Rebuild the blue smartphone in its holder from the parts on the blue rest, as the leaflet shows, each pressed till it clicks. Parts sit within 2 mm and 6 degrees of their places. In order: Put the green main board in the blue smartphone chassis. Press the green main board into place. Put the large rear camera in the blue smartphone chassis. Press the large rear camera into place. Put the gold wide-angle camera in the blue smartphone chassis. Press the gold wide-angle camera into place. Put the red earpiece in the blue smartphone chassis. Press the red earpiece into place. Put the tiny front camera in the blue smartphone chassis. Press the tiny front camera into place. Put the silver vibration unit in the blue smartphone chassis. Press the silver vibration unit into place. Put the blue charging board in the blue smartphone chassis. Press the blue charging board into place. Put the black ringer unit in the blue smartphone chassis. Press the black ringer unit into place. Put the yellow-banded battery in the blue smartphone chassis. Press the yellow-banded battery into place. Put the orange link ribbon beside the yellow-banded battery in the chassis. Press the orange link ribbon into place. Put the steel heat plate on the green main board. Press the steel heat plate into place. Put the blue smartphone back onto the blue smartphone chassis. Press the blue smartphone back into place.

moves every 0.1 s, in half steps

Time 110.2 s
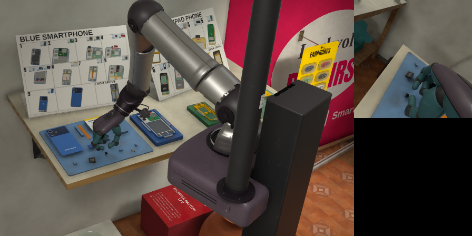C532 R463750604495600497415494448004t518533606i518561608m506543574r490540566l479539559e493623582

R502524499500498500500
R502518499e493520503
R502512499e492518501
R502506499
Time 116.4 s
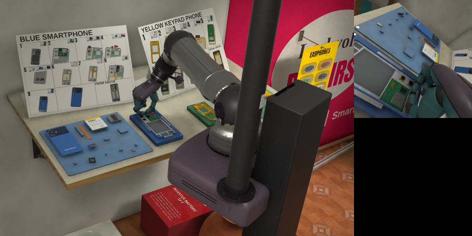C532 R492752667500600499414499448000t518536607i519554608m507545565r490542558l478541552e518655610

Rt500495500i500505499
Rt500491500i499512499m500499502r500500502l500500502
Ri498511500m500499505r500499504l500499504
Rt500496500m500499507
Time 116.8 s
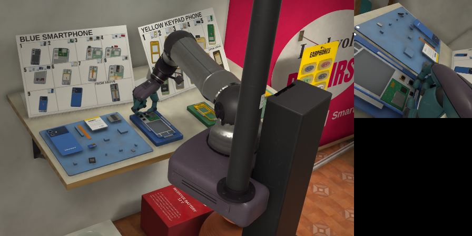C532 R492752667500600499414499448012t518527606i518566607m507543568r490541560l478541555e518655610

Rm500500506l501498504
R499492498m500500505r500500502
R499484498r500500502l501499503
R493480492496500506500r500500502
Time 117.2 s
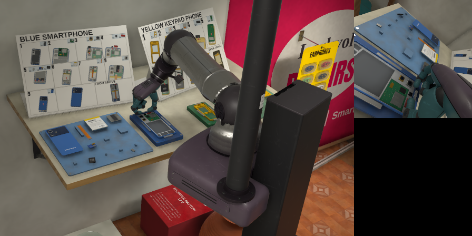C532 R492751667499600499414499448013t518527606i517567608m507543574r490541563l479539558e518655610

R482488481489500517500r500500502
R479500478487502522500r500500502
R485508484
R493514492
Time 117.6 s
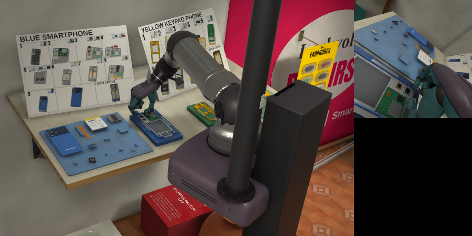C532 R489751664490599493415488449013t518527606i517567608m507543574r490541565l479539559e520656611

R497514497
R499516496
R500520496
R500520496t499499501
